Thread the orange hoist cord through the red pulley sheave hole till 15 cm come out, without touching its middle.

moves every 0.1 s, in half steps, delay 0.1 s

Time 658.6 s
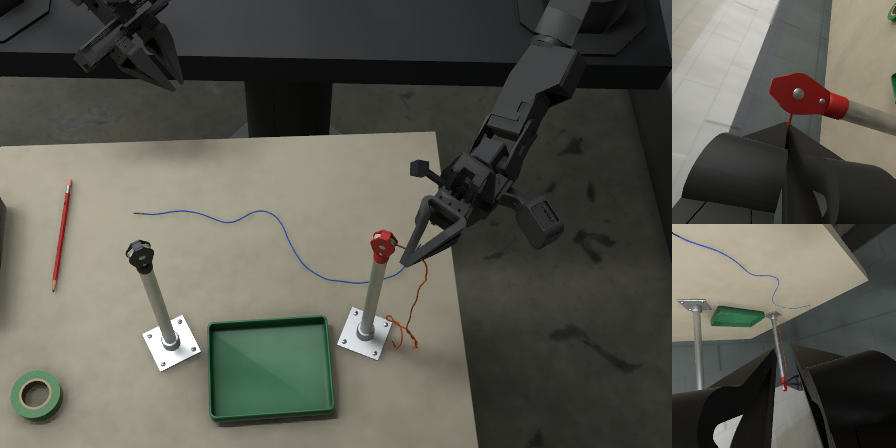C563 R462751421569544443564501577014 L531727345441507419497599511000

hold
hold
hold
L584484457498482501500
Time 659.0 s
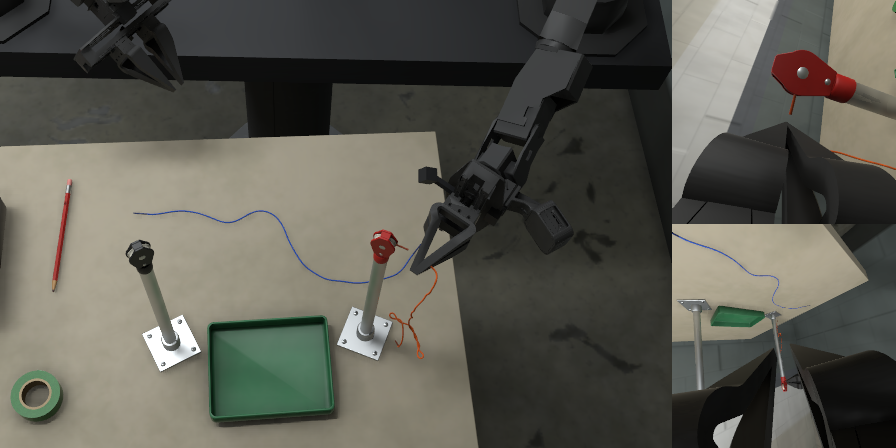C563 R462751421569544443564501577014 L535727343444508418497599511000

hold
L589484455
hold
hold
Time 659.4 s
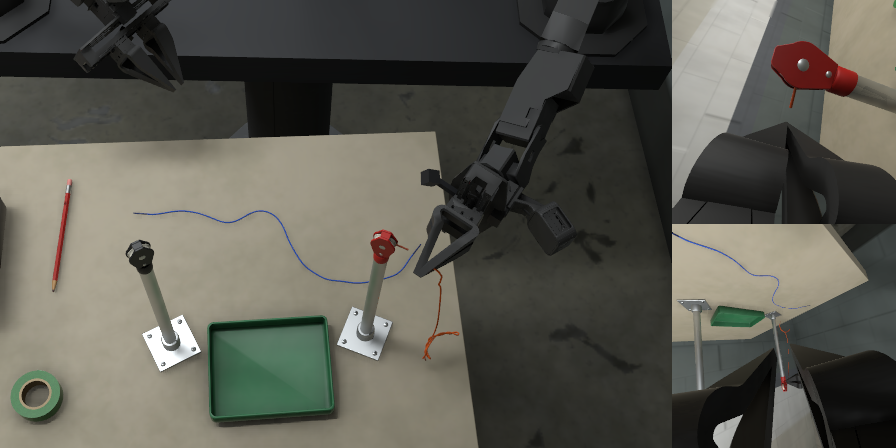C563 R462751421569544443564501577014 L535728343444508418497599512000

hold
hold
hold
hold
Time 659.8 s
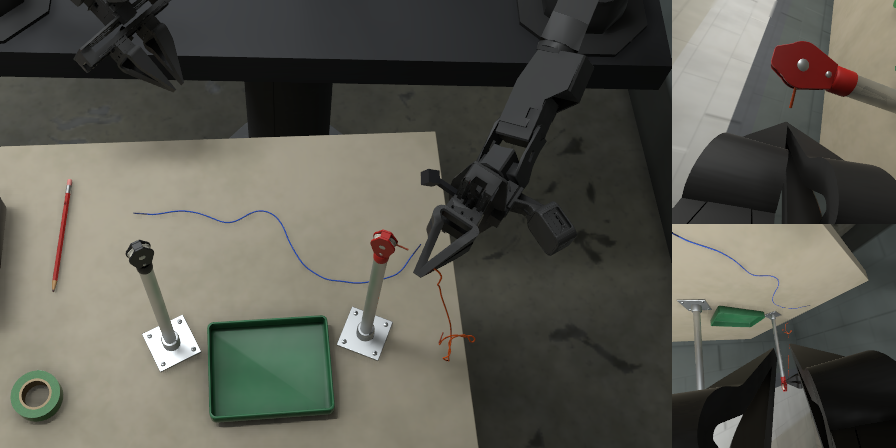C563 R462751421569544443564501577014 L535728343444508418497599512000

hold
hold
hold
hold
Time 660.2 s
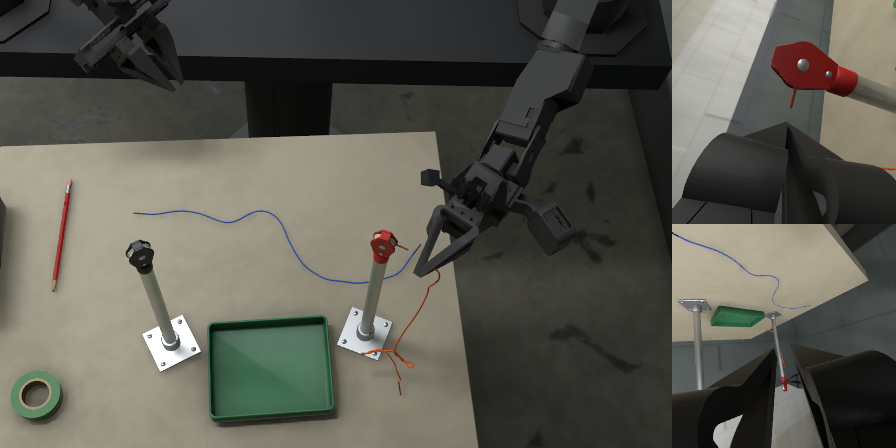C563 R462751421569544443564501577014 L535728343444508418497599512000

hold
hold
hold
hold
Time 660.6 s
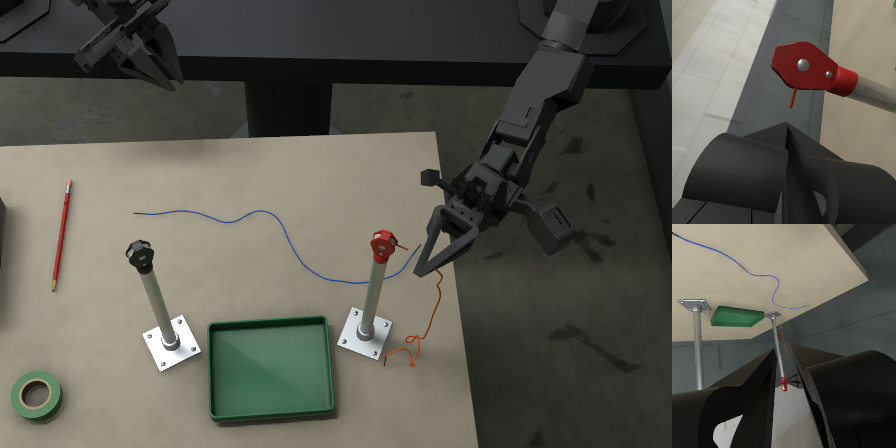C563 R462751421569544443564501577014 L535728343444508418497599512000

hold
hold
hold
hold
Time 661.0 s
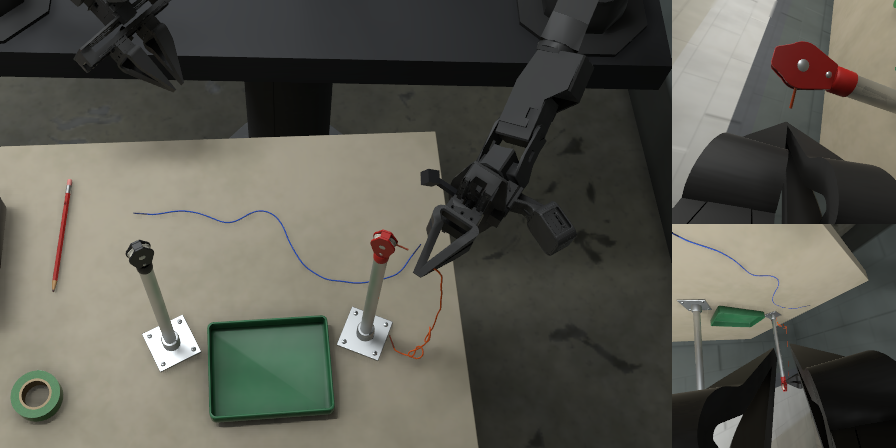C563 R462751421569544443564501577014 L535728343444508418497599512000

hold
hold
hold
hold
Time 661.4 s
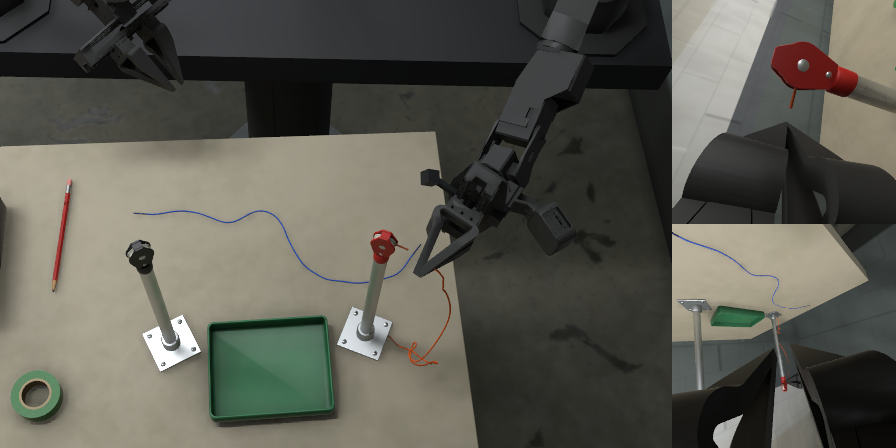C563 R462751421569544443564501577014 L535727343444508418497599512000

hold
hold
hold
hold
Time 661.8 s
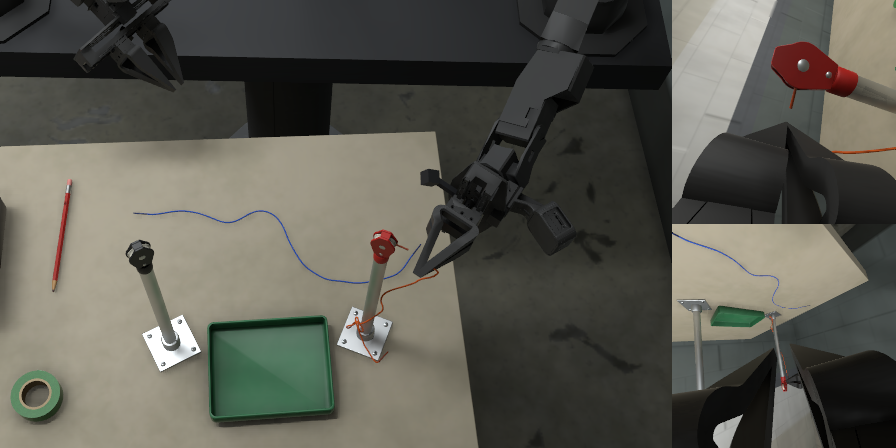C563 R462751421569544443564501577014 L535727343444508418497599512000

hold
hold
hold
hold
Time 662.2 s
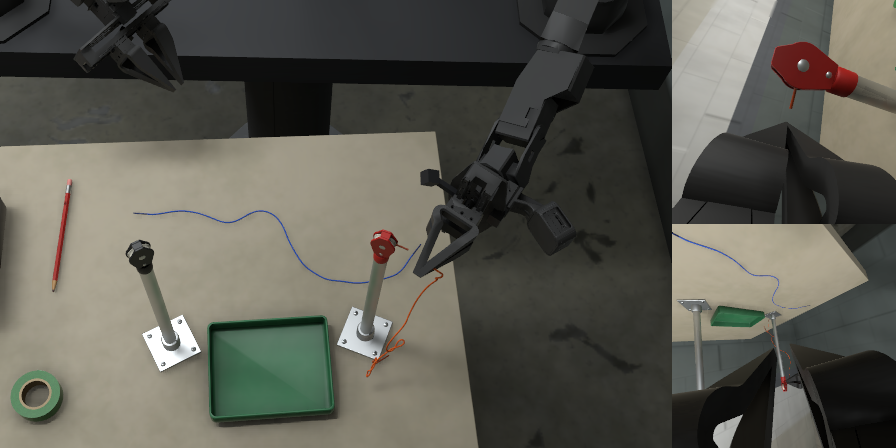C563 R462751421569544443564501577014 L535727343444508418497599512000

hold
hold
hold
hold
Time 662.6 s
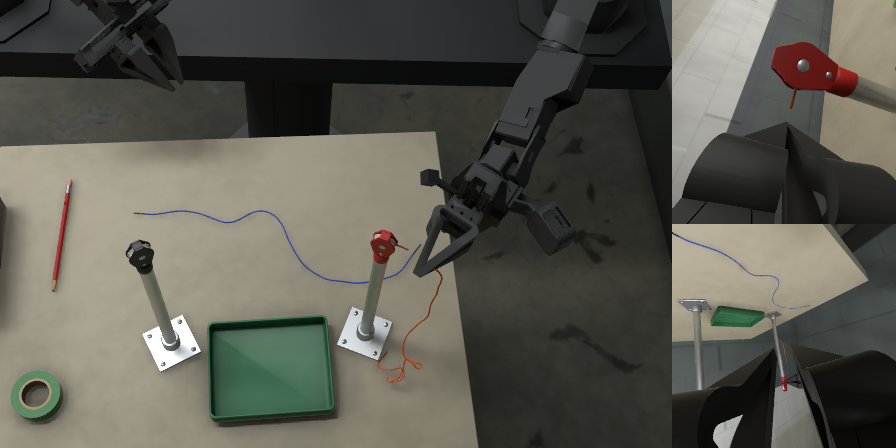C563 R462751421569544443564501577014 L534727343444508418497599512000

hold
hold
hold
hold
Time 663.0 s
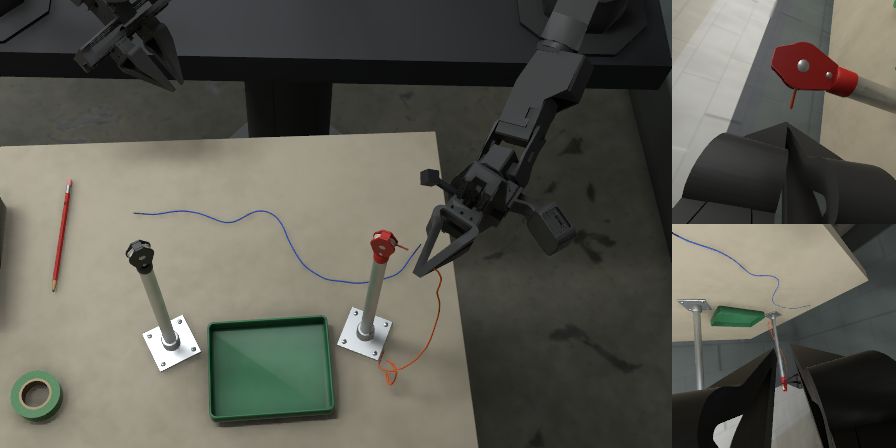C563 R462751421569544443564501577014 L534727343444508418497599512000

hold
hold
hold
hold
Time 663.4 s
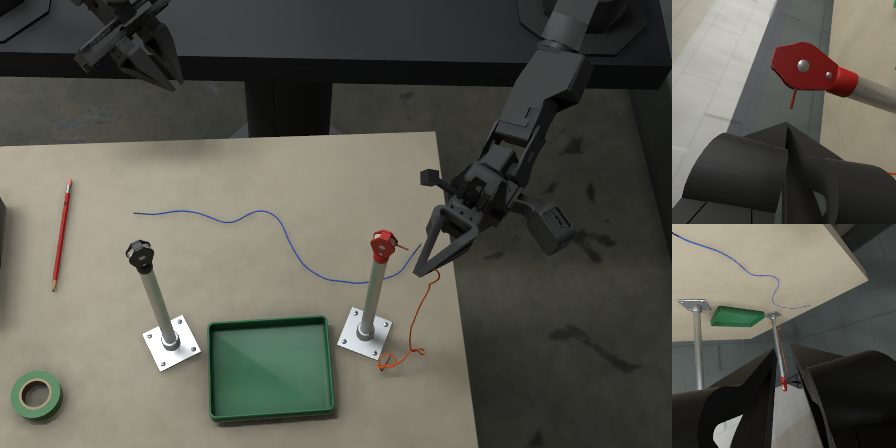C563 R462751421569544443564501577014 L534727343444508418497599512000

hold
hold
hold
hold
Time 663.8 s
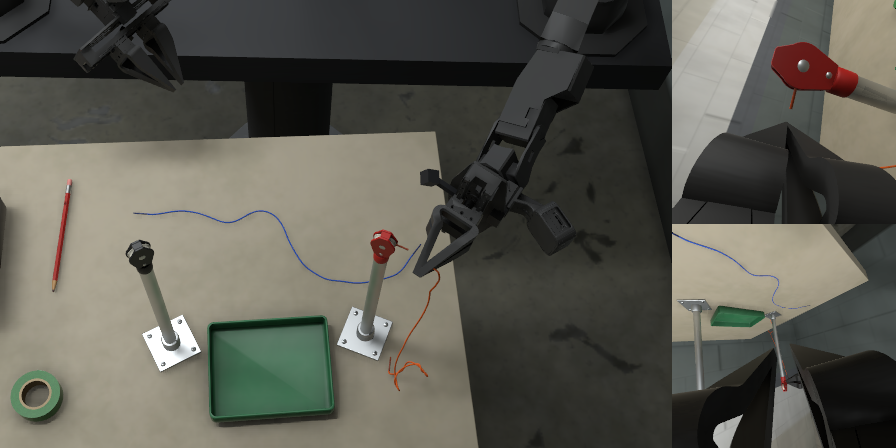C563 R462751421569544443564501577014 L534727343444508418497599512000

hold
hold
hold
hold
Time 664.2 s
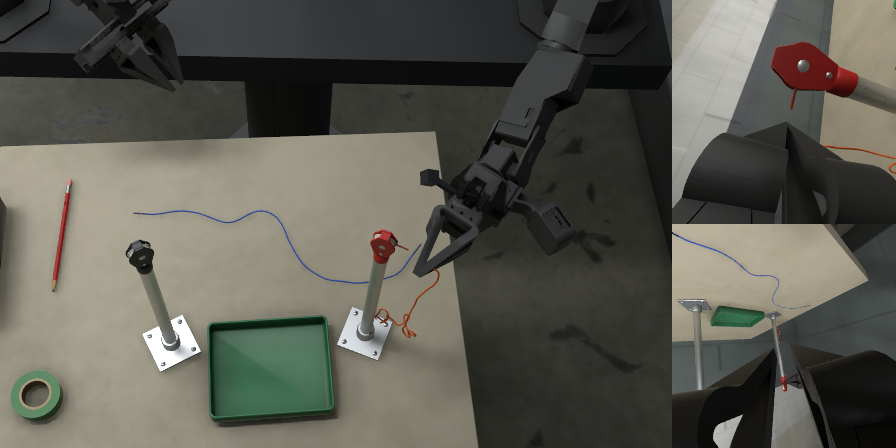C563 R462751421569544443564501577014 L534727343444508418497599512000

hold
hold
hold
hold
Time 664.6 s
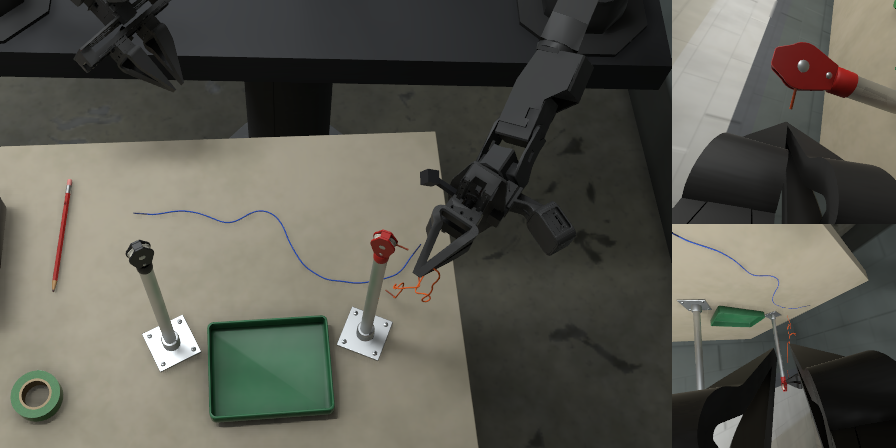C563 R462751421569544443564501577014 L534727343444508418497599512000

hold
hold
hold
hold
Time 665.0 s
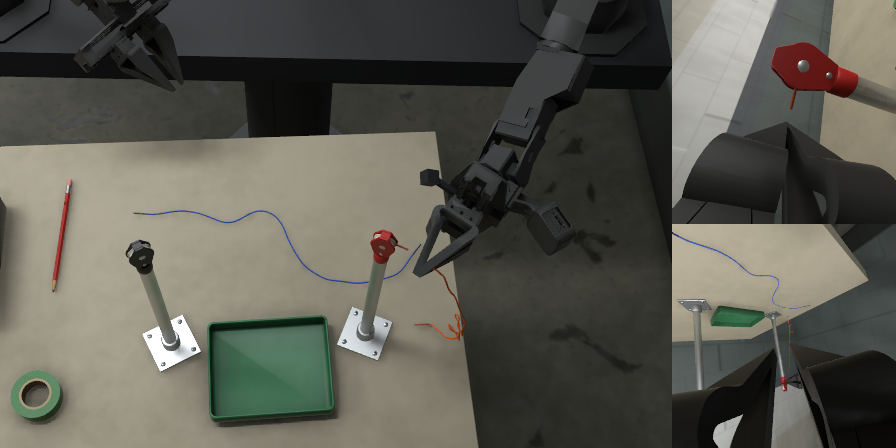C563 R462751421569544443564501577014 L534727343444508418497599512000

hold
hold
hold
hold
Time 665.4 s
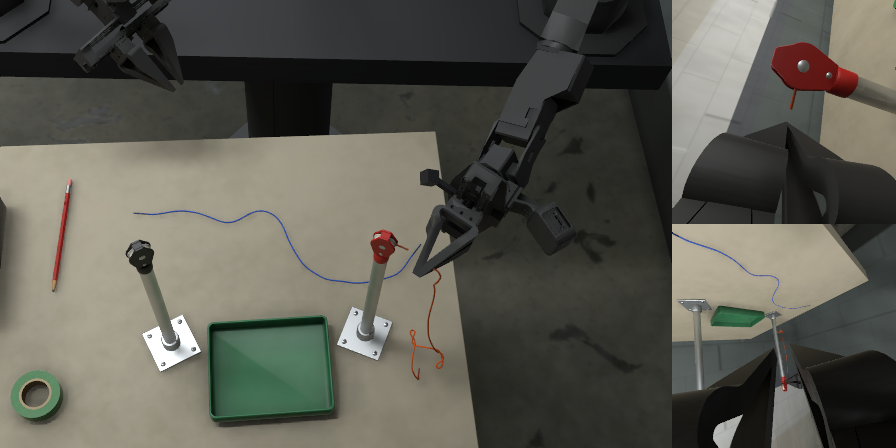C563 R462751421569544443564501577014 L534727343444508418497599512000

hold
hold
hold
hold
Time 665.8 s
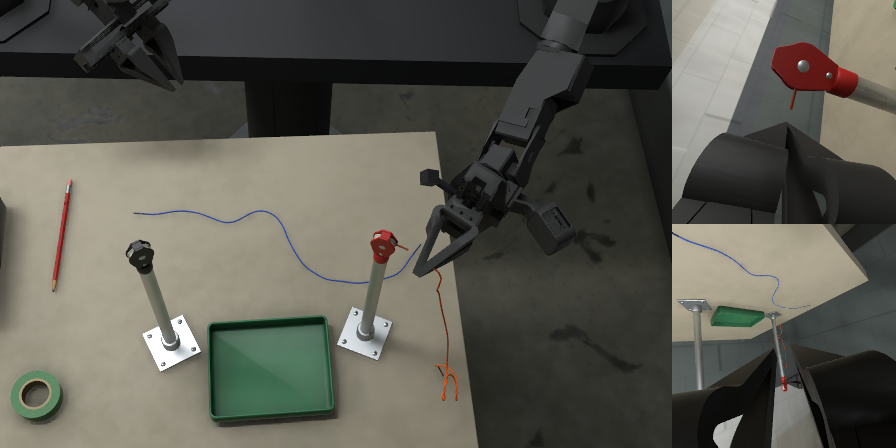C563 R462751421569544443564501577014 L534727343444508418497599512000

hold
hold
hold
hold
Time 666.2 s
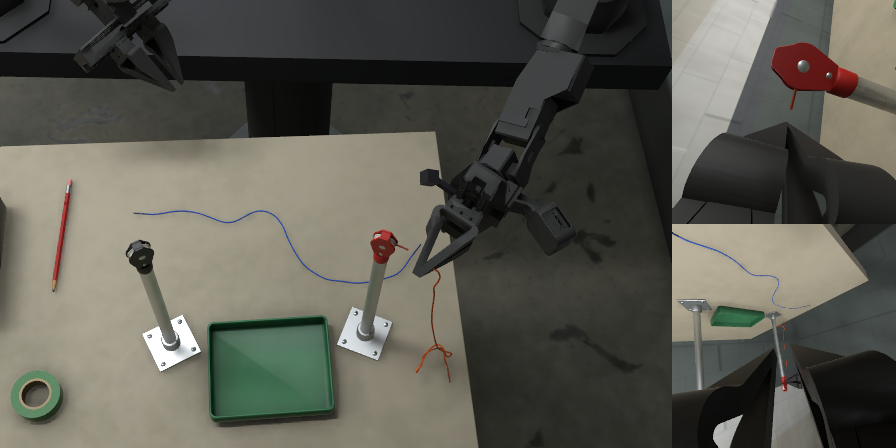C563 R462751421569544443564501577014 L534727343444508418497599512000

hold
hold
hold
hold
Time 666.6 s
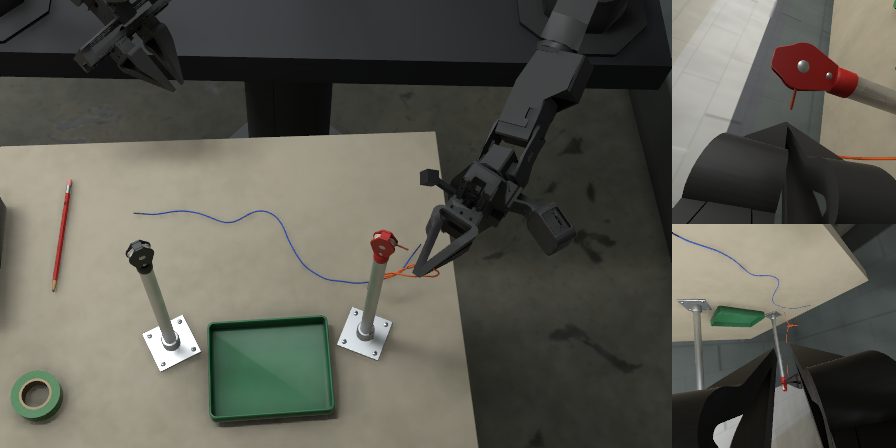C563 R462751421569544443564501577014 L534727343444508418497599512000

hold
hold
hold
hold
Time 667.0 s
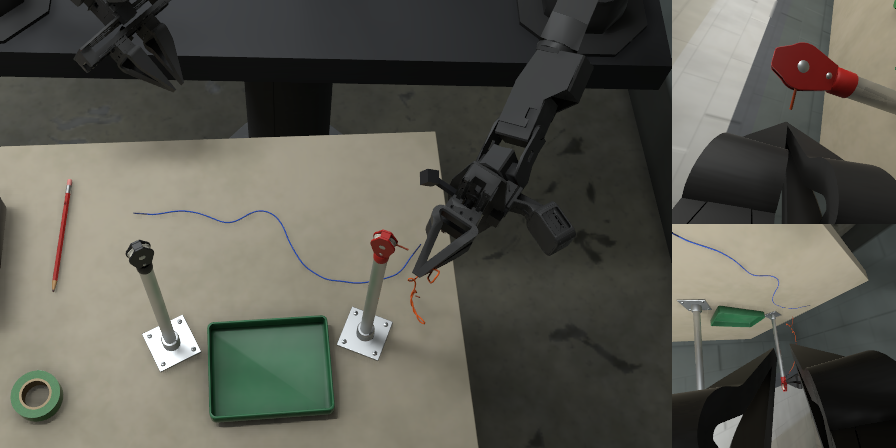C563 R462751421569544443564501577014 L534727343444508418497599512000

hold
hold
hold
hold
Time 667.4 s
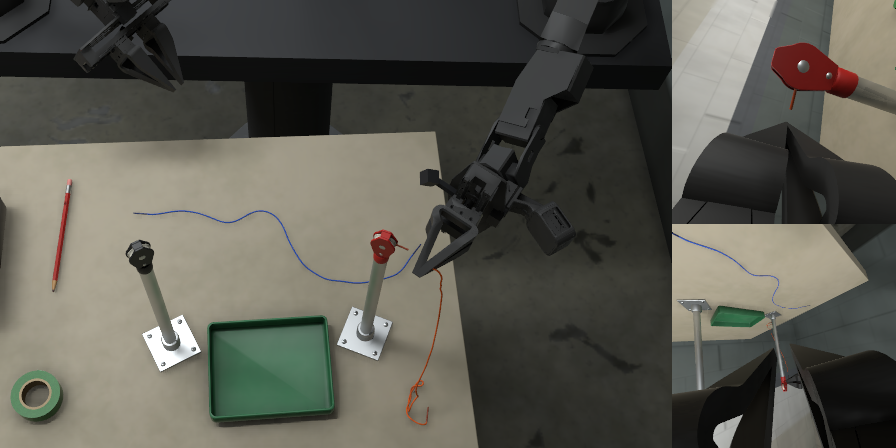C563 R462751421569544443564501577014 L534727343444508418497599512000

hold
hold
hold
hold
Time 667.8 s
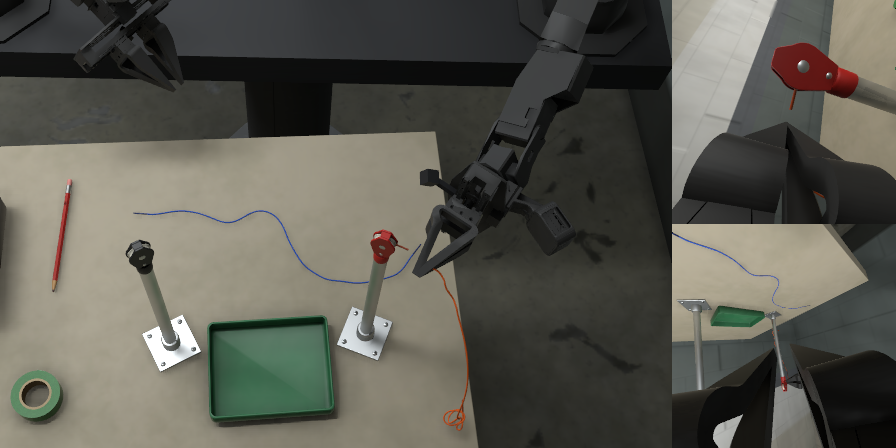C563 R462751421569544443564501577014 L534727343444508418497599512000

hold
hold
hold
hold
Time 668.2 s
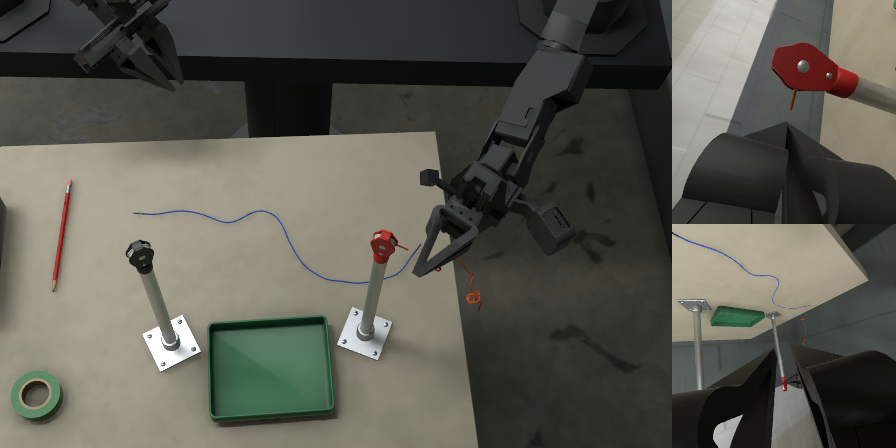C563 R462751421569544443564501577014 L534727343444508418497599512000

hold
hold
hold
hold
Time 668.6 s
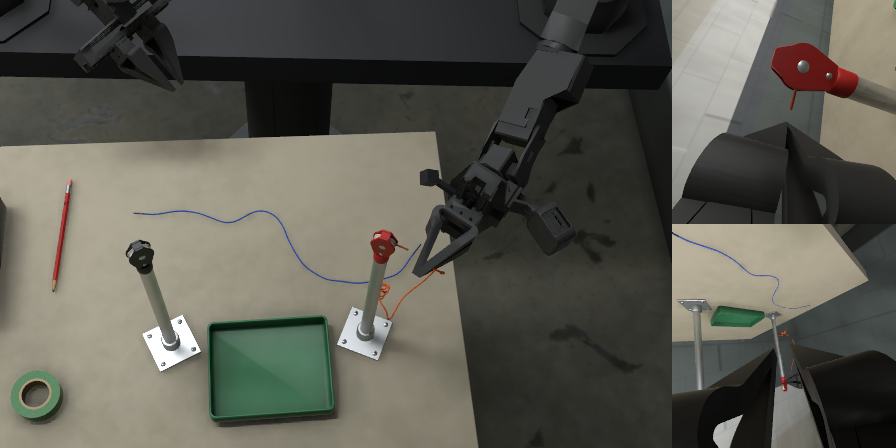C563 R462751421569544443564501577014 L534727343444508418497599512000

hold
hold
hold
hold
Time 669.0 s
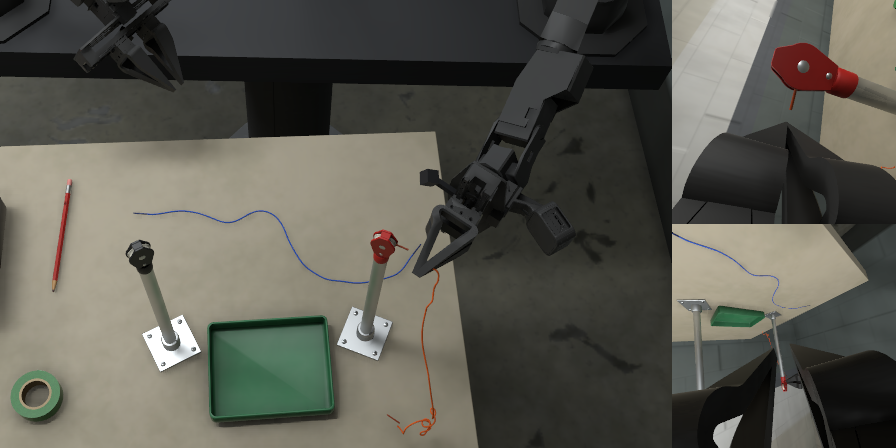C563 R462751421569544443564501577014 L534727343444508418497599512000

hold
hold
hold
hold
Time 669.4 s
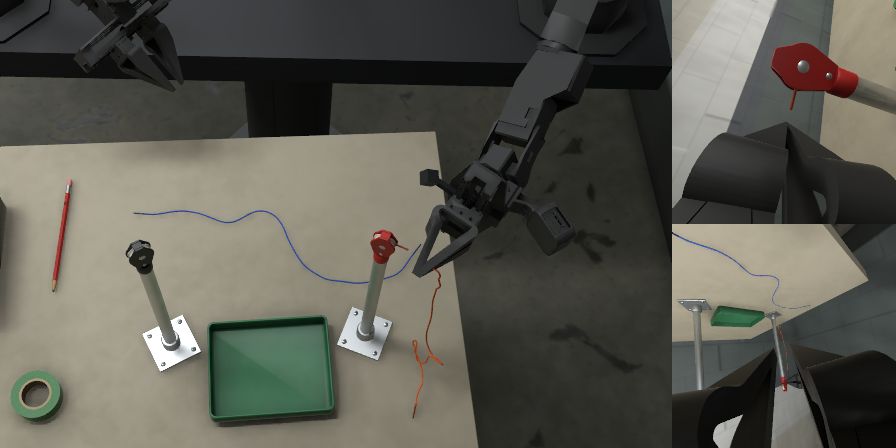C563 R462751421569544443564501577014 L534727343444508418497599512000

hold
hold
hold
hold
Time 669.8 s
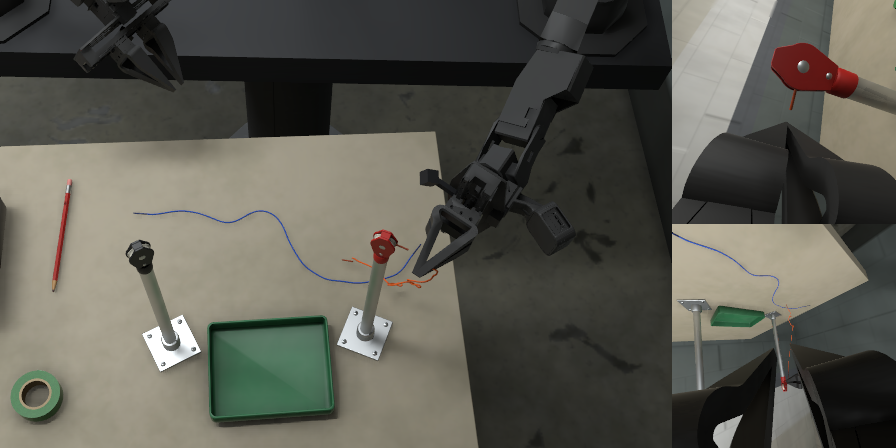C563 R462751421569544443564501577014 L534727343444508418497599512000

hold
hold
hold
hold
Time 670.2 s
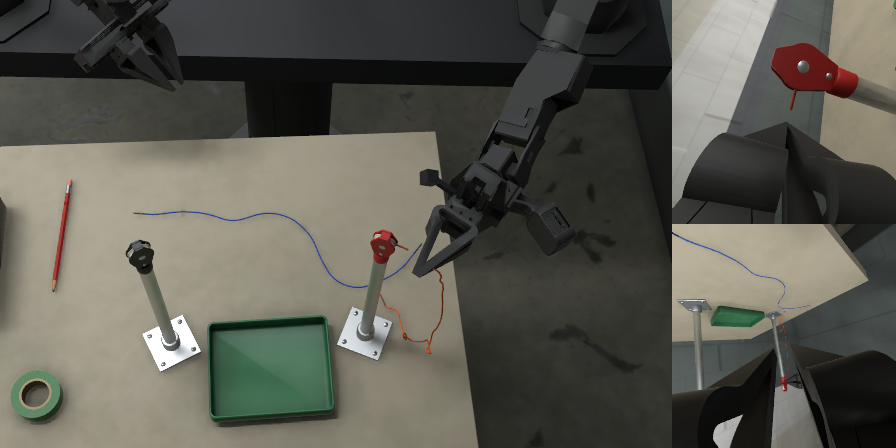C563 R462751421569544443564501577014 L534727343444508418497599512000

hold
hold
hold
hold
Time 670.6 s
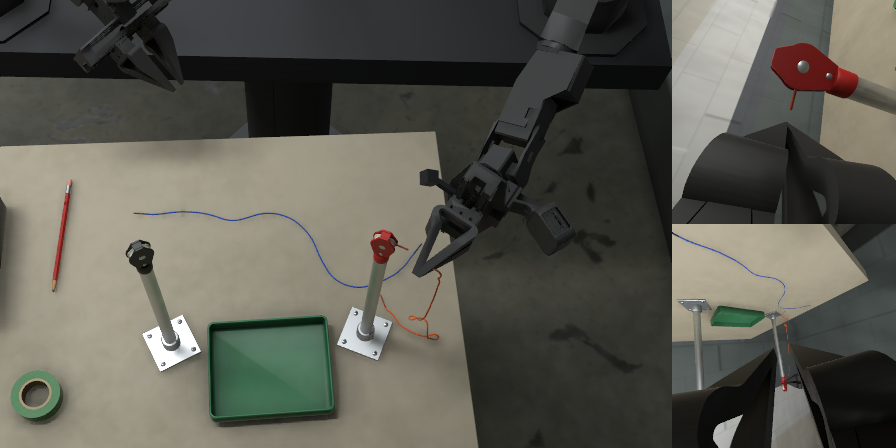C563 R462751421569544443564501577014 L534727343444508418497599512000

hold
hold
hold
hold
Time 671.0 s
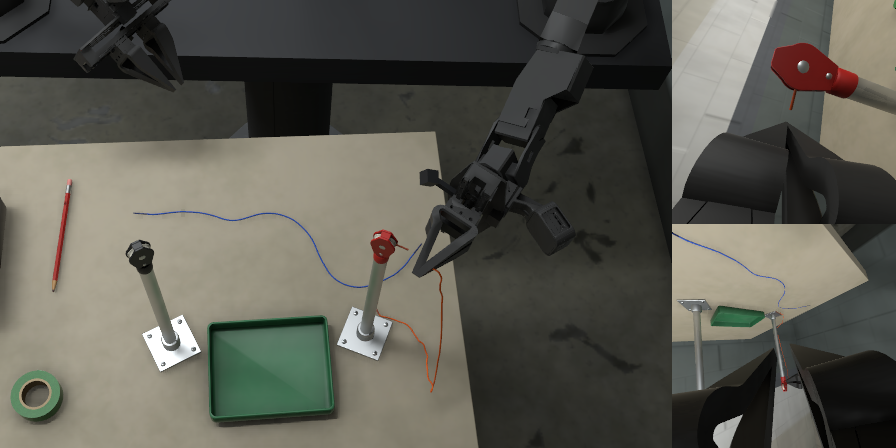C563 R462751421569544443564501577014 L534727343444508418497599512000

hold
L568478470496488502500
L543472483496492502500
L520466499494498501500
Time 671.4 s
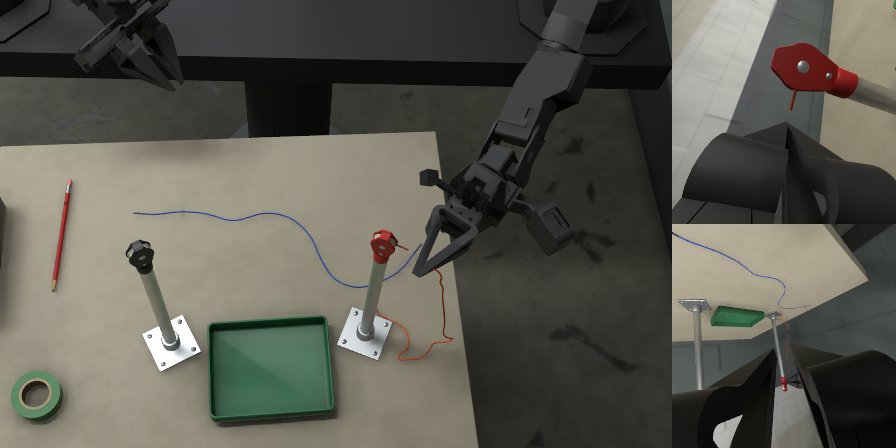C563 R462751421569544443564501577014 L534727343443508418498599512000

L506460508494500501500
L512456510494500501500
L516452510
L516450510
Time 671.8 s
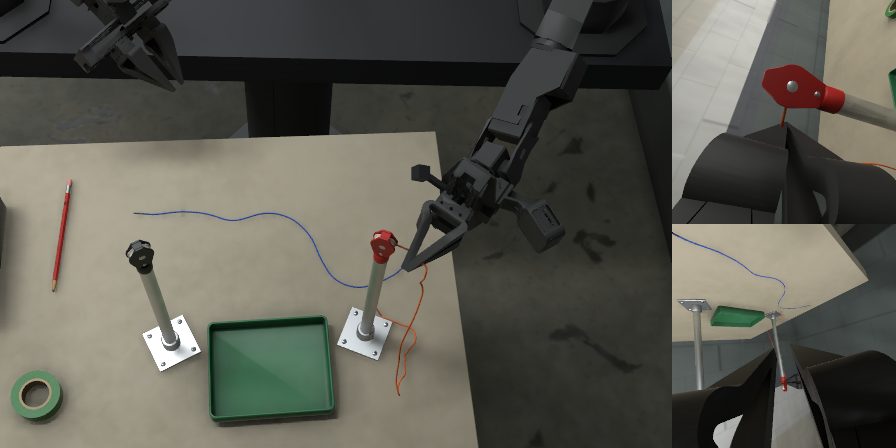C563 R462751421569544443564501577014 L531728345441509419499599512000

L513450509492500502500
L513450507
L511450508
hold
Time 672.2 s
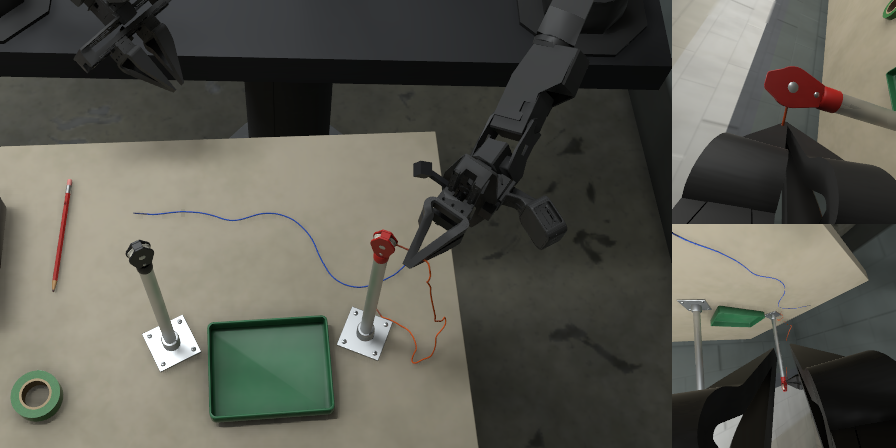C563 R462751421569544443564501577014 L532728346441510420499599512000

hold
hold
hold
hold
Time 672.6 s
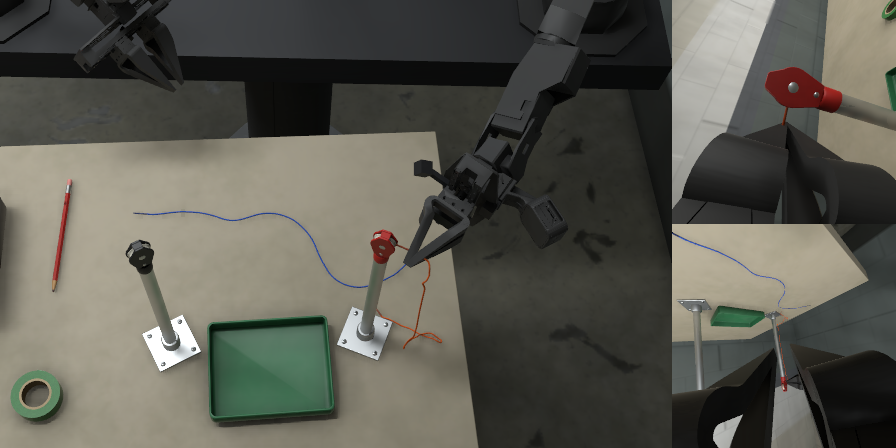C563 R462751421569544443564501577014 L532727346441510420499599512000

hold
hold
hold
hold
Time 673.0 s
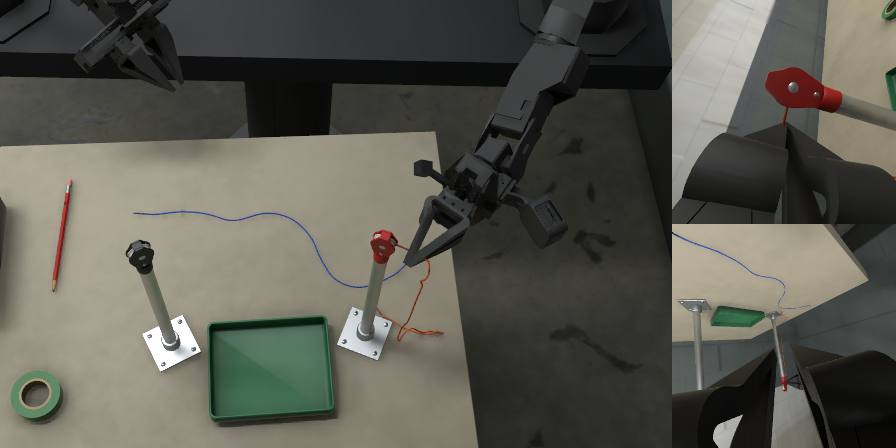C563 R462751421569544443564501577014 L532727346441510420499599512000

hold
hold
hold
hold
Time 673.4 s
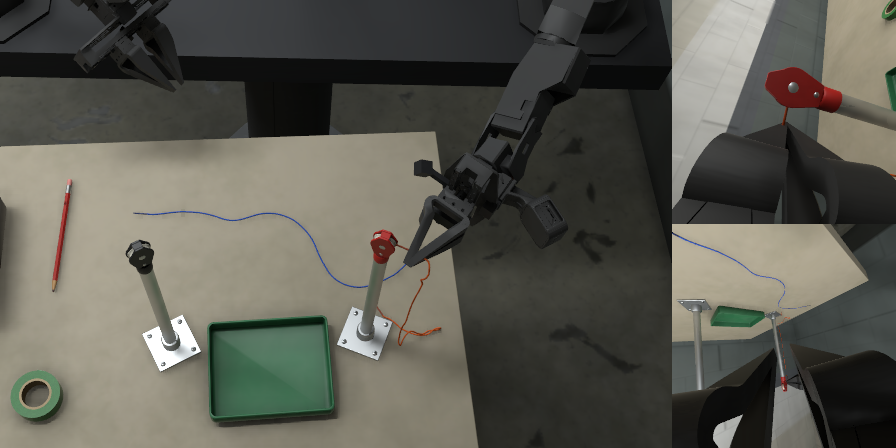C563 R462751421569544443564501577014 L532727346441510420499599512000

hold
hold
hold
hold
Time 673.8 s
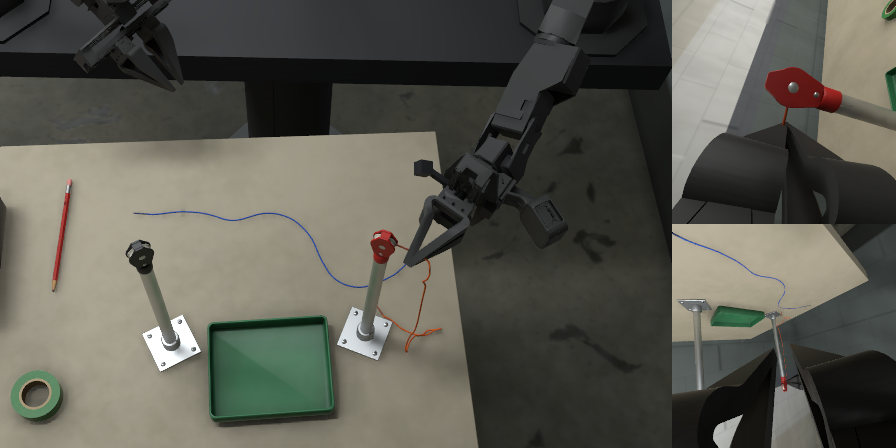C563 R462751421569544443564501577014 L532727346441510420499599512000

hold
hold
hold
hold
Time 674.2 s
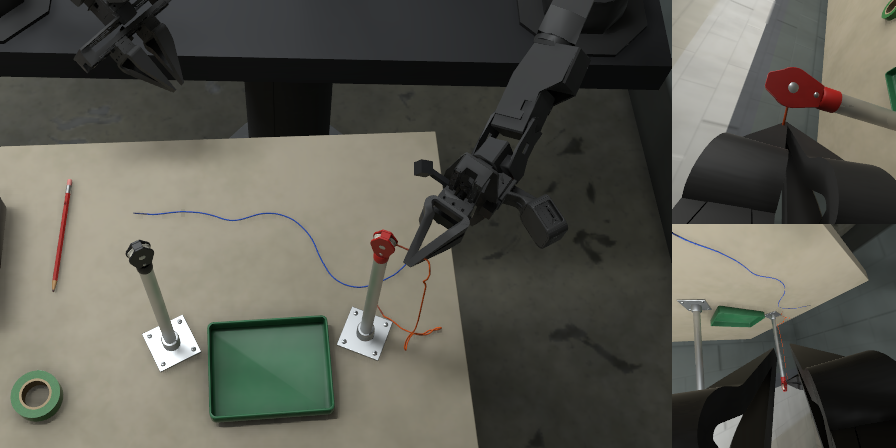C563 R462751421569544443564501577014 L532727346441510420499599512000

hold
hold
hold
hold
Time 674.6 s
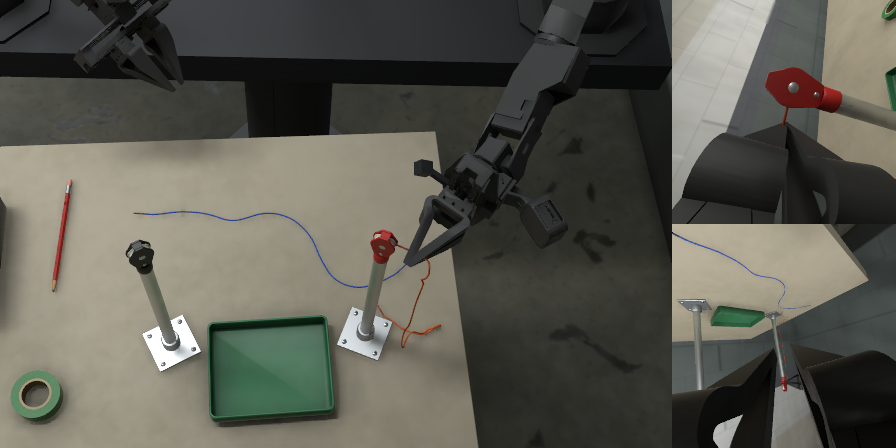C563 R462751421569544443564501577014 L532727346441510420499599512000

hold
hold
hold
hold
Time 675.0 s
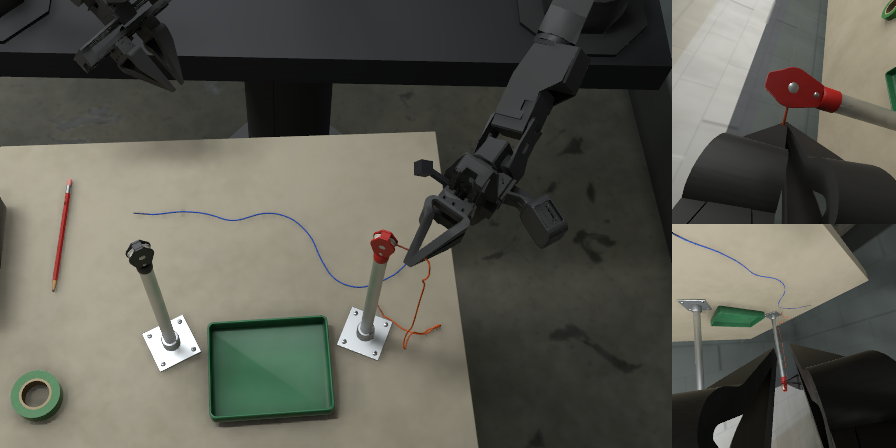C563 R462751421569544443564501577014 L532727346441510420499599512000

hold
hold
hold
hold
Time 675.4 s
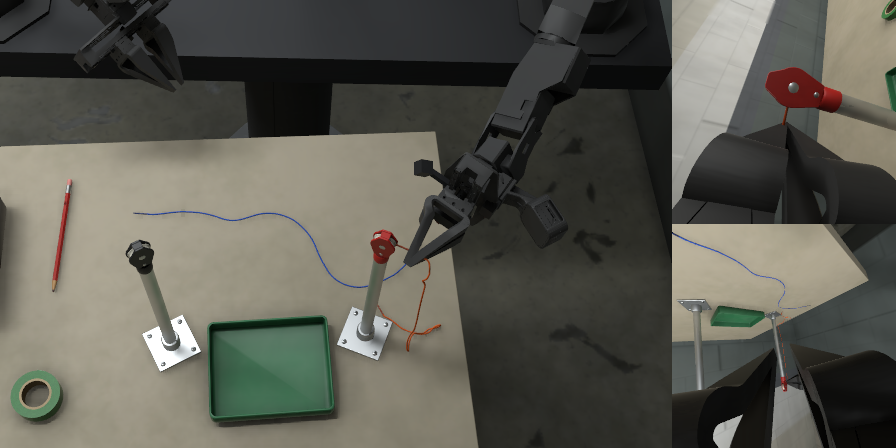C563 R462751421569544443564501577014 L532727346441510420499599512000

hold
hold
hold
hold
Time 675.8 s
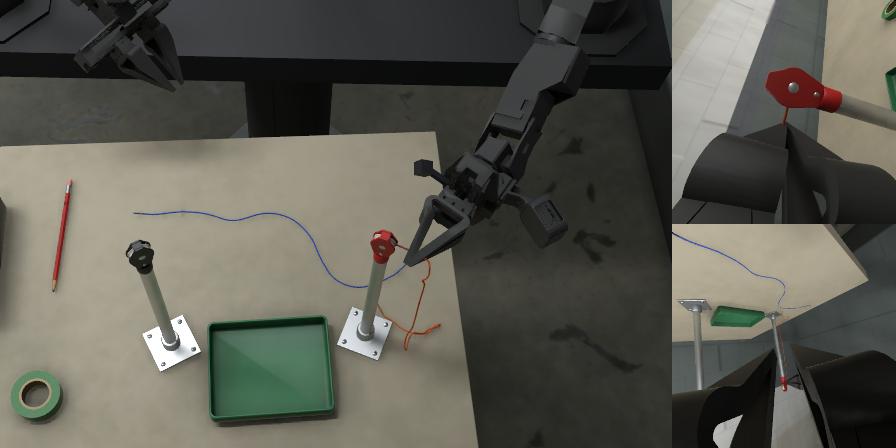C563 R462751421569544443564501577014 L532727346441510420499599512000

hold
hold
hold
hold
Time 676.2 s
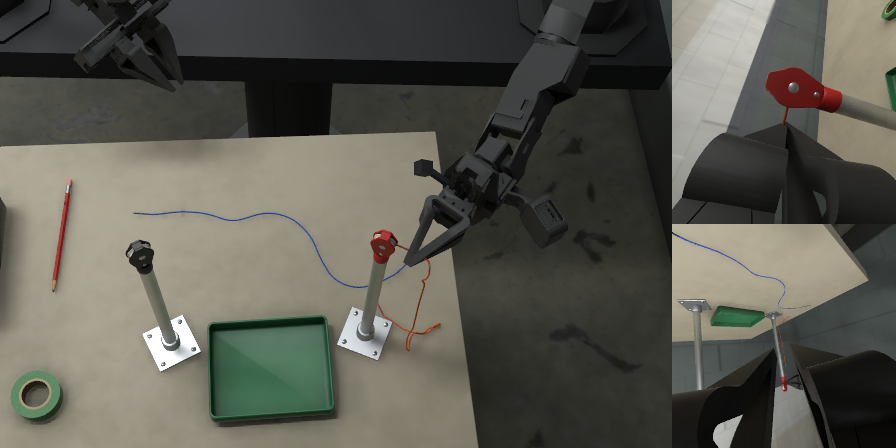C563 R462751421569544443564501577014 L532727346441510420499599512000

hold
hold
hold
hold
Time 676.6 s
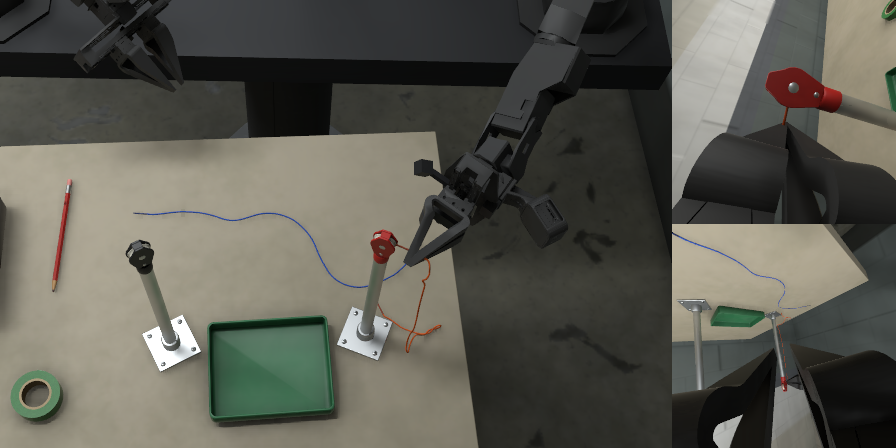C563 R462751421569544443564501577014 L532727346441510420499599512000

hold
hold
hold
hold
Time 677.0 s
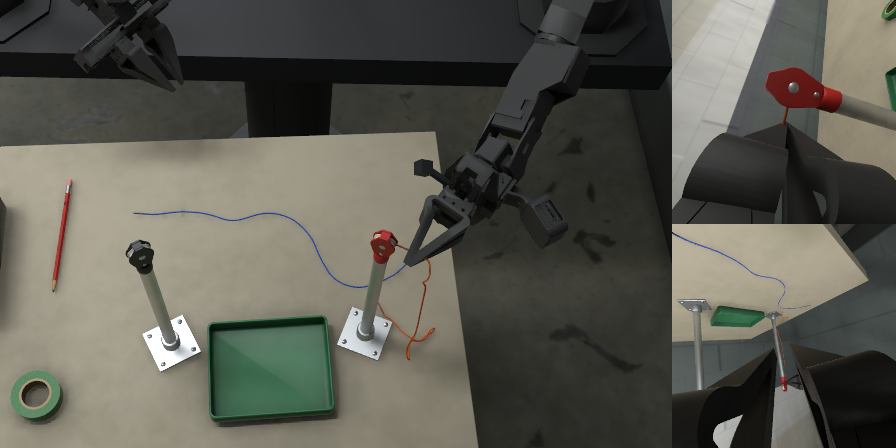C563 R462751421569544443564501577014 L532727346441510420499599512000

hold
hold
hold
hold
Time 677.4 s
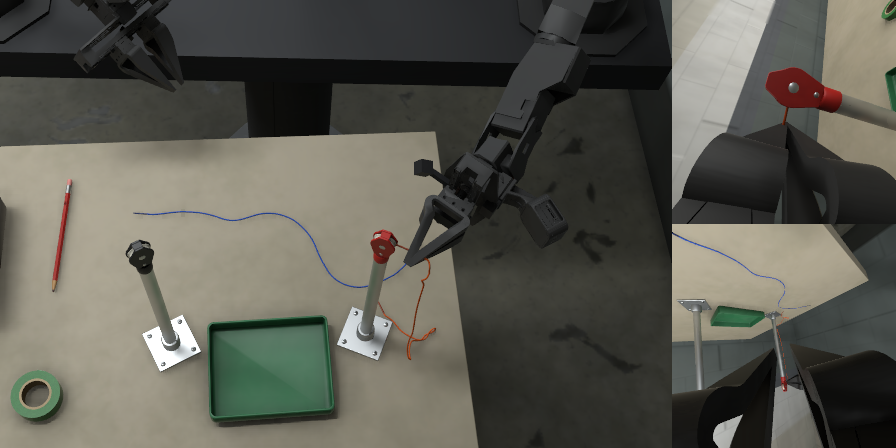C563 R462751421569544443564501577014 L532727346441510420499599512000

hold
hold
hold
hold
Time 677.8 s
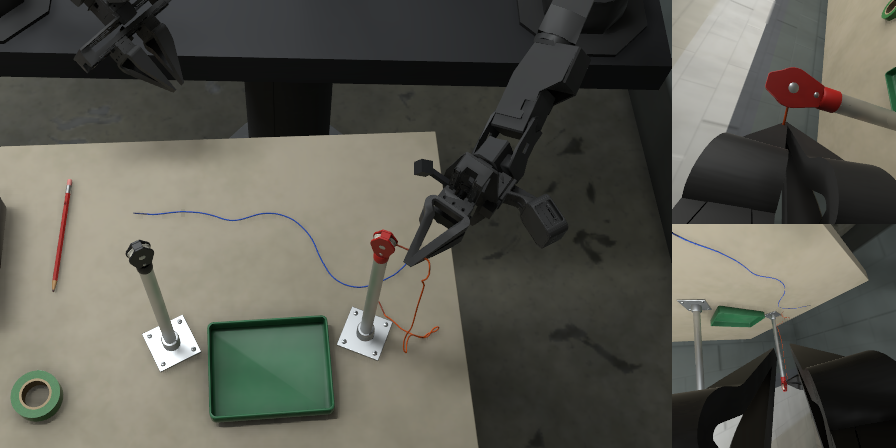C563 R462751421569544443564501577014 L532727346441510420499599512000

hold
hold
hold
L507450505
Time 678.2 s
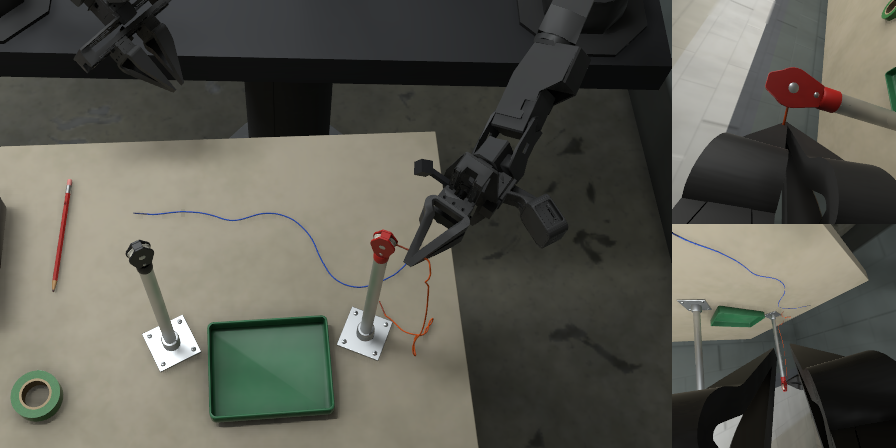C563 R462751421569544443564501577014 L532727346441510420499599512000

L505450506490500503500
L507448505492502502500
L510448506
L511448508
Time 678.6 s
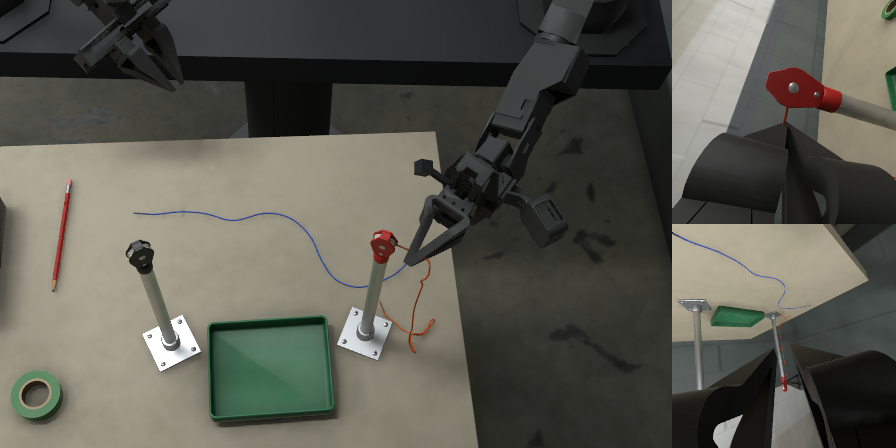C563 R462751421569544443564501577014 L532727346441510420499599513000

L511446508
L511444508
L512442510
L512440510
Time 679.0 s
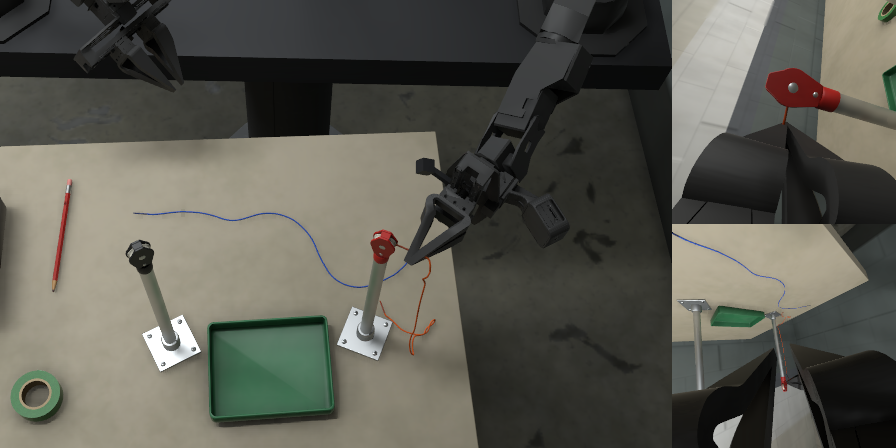C563 R462751421569544443564501577014 L532727346440510421501599513000

hold
L511438508
hold
hold
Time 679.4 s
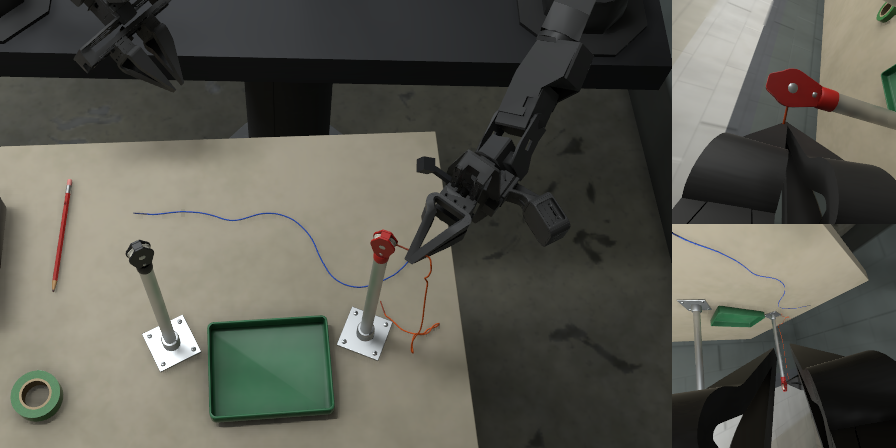C563 R462751421569544443564501577014 L532727347440511421501599513000

hold
hold
hold
hold
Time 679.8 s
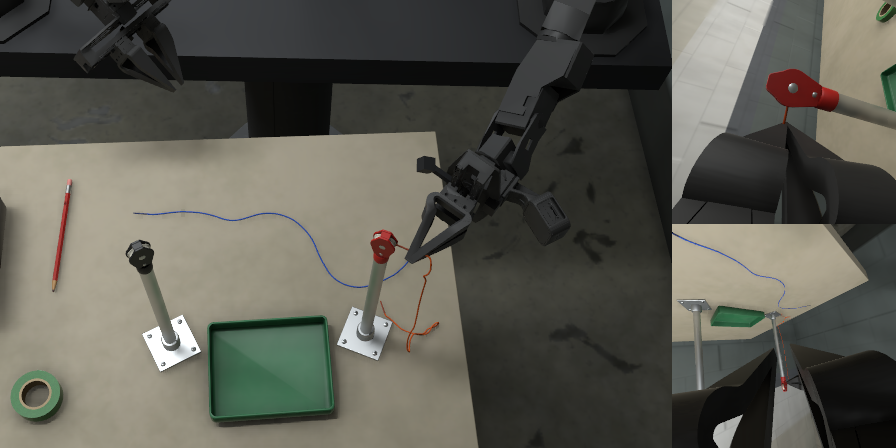C563 R462751421569544443564501577014 L532727347440511421501599513000

hold
hold
hold
hold
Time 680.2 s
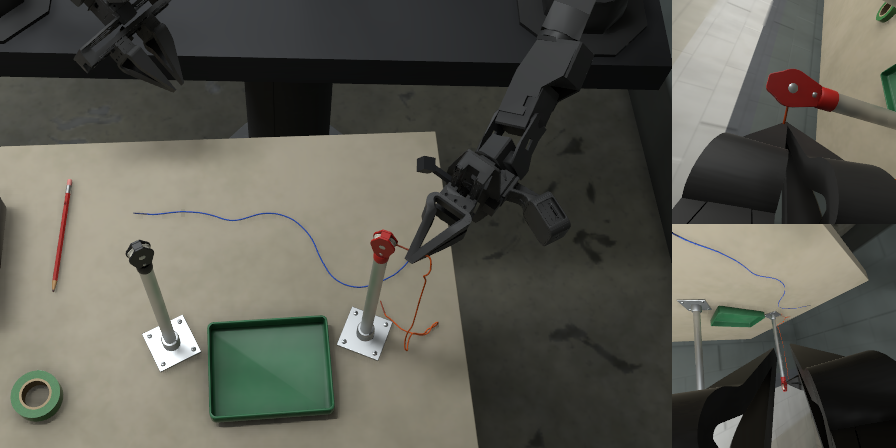C563 R462751421569544443564501577014 L532727347440511421501599513000

hold
hold
hold
hold
